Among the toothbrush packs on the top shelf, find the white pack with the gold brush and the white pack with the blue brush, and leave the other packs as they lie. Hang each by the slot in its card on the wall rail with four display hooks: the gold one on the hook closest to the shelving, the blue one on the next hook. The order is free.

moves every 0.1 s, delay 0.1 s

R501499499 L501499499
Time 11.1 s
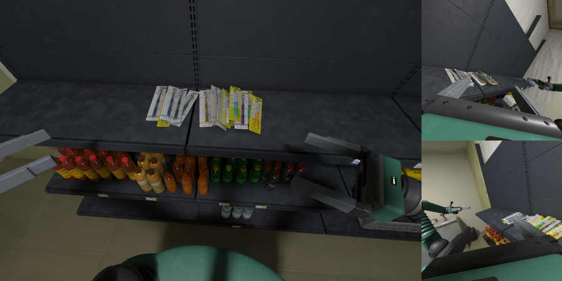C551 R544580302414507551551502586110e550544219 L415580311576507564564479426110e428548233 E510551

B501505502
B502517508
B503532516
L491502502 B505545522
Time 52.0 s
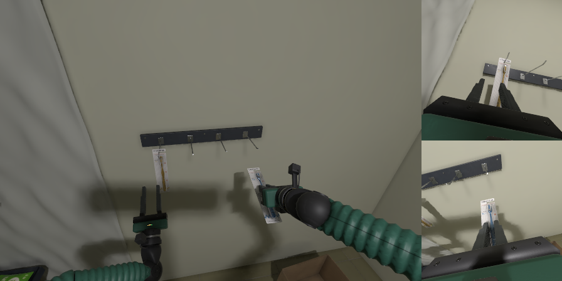C528 R546617377489552584599500514015e595570254 L441626388484452586598501518040e400618287 E492528

R474499506518498502500 L482506486482499495500
R474497507519499503500 L483506485482499495500
R474496507520499503500 L483506484482498496500
R474496507520499503500 L482506484482498496500e492468470
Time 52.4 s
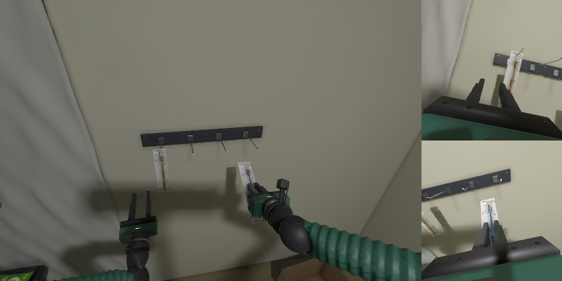C528 R536617380486530594599499515015e600576263 L434629382480477595598499520040e392608276 E492528

R474496506520499503500 L482506484481499495500
R474497505519500503500 L482506483481499495500
R474497505519500503500 L482506483482498496500
R474497505520500502500 L483507483482498496500
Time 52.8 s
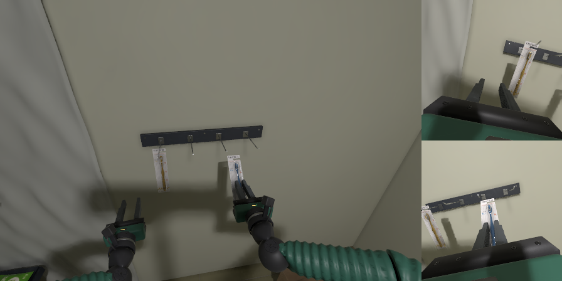C528 R525616383484502599599499516015e602592282 L426632375478505597597499523040e389594262 E492528

R475497505520499502500 L483506482481499495500
R475498504519499503500 L483506481481499495500
R475497504519500503500 L483506481481498496500
R476497504519500502500 L484506483483498496500
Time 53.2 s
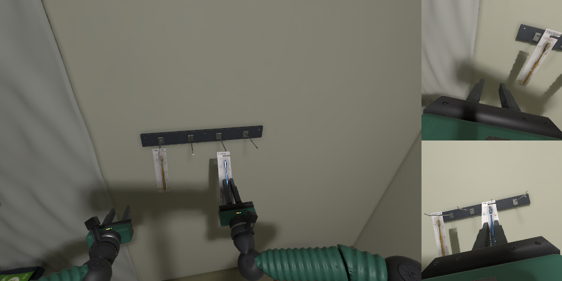C528 R512616386484471594599499516015e592611302 L418636367477536590597500525040e394577245 E492528

R477498503518499502505 L486505485485499496500
R480498502515499502500 L489503487488499496500
R484498501512500501500 L493501490492499498500
R489499500509500501500 L497499494495499499500
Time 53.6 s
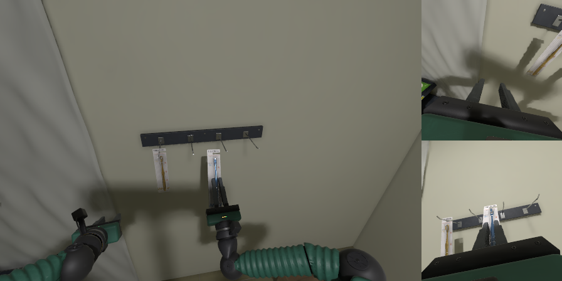C528 R504615388485450585599498516014e584619309 L413638362477553582596500527040e400570240 E492528

R493499500506499501500 L499499497
R496498499503499500500 L500499499
hold
hold
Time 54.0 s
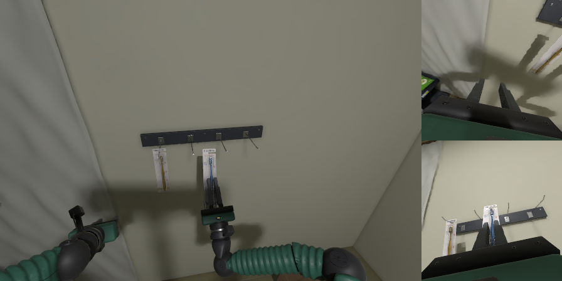C528 R500615388485442580599497517014e579623312 L412638360477556579596500527040e403568239 E492528

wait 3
R501499499
hold
R502499499 L501498499
hold
hold
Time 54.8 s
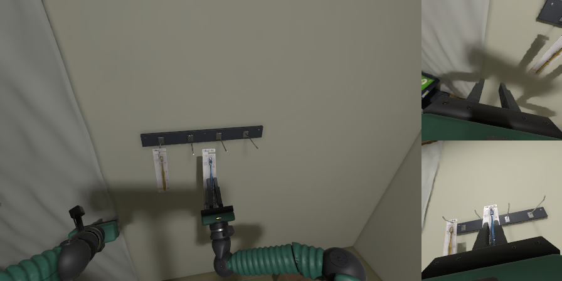C528 R501615388485442580599497517014e579623312 L412638361477556579596500527040e403568239 E492528

R501498499
hold
R500498499501500500500
R499498499503501500500
R498499498504501500500
R496498497507500500500
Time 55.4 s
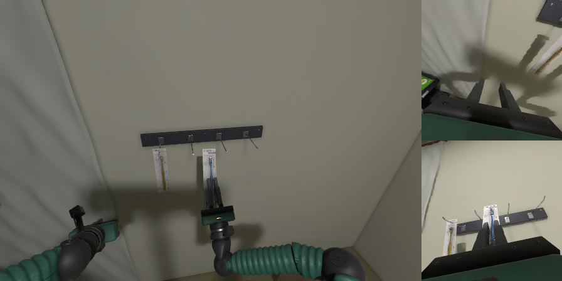C528 R500615388485441579599497516014e578623312 L412638361477556579596500527040e403568239 E492528

R494498497511500500500
R493498497513500500500
R493499496512500500500
R495499496509500500500
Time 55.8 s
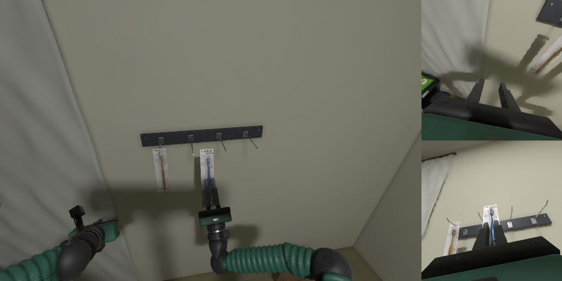C528 R498615387485430570599494515014e573627315 L412638361477556579596500528040e403568239 E492528

R497499497505500500500
R499498498
R500498498501500501500
hold
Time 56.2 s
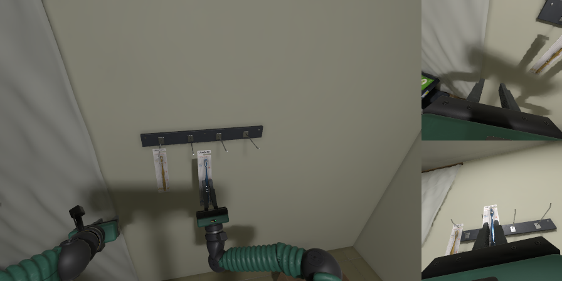C528 R496615386485425564599493515014e570630316 L412638361477556579596500528040e403568239 E492528

R501498499
hold
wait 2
R498498499
R494498499
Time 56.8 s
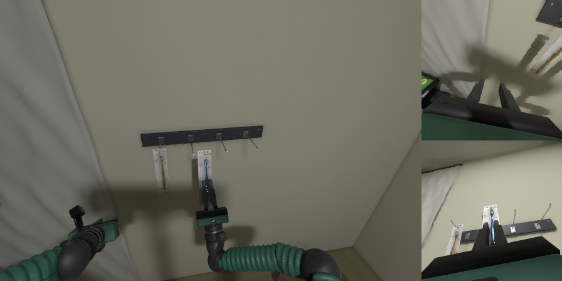C528 R496615386486424563599494515014e570630316 L412638361477556579596500527040e403568239 E492528

R488499499
R484499500
R483500501
R485501502499500499500
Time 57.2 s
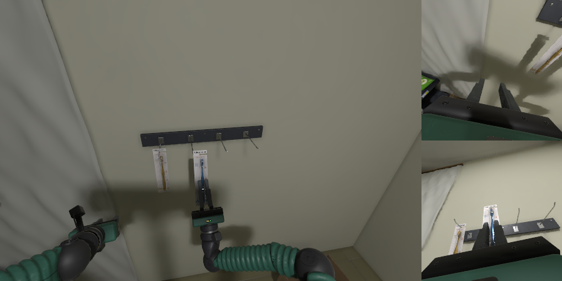C528 R491615387486424563599494515014e565631317 L412638361477556579596500528040e403568239 E492528

R490501504
R495502505
R498503506
R499503507
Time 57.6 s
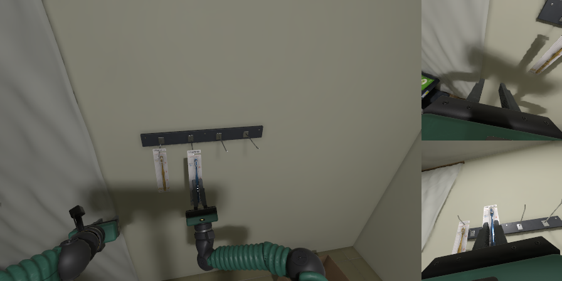C528 R486617389485425564599493515014e561633318 L412638361477556579596500528040e403568239 E492528

R499503508500500500500
R500503508
R500502508501500501500
R499502508503500501500
